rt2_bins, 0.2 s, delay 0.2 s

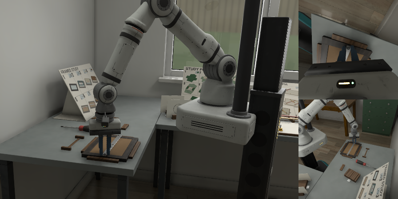R 325 446 29, 0 -1 -100, 70 72 -1, 15. Base. Camera -292 1182 450, 50 -84 -22, -85 -52 5

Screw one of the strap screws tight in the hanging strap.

0 128 128 128 128 128 212 221 128 128 128
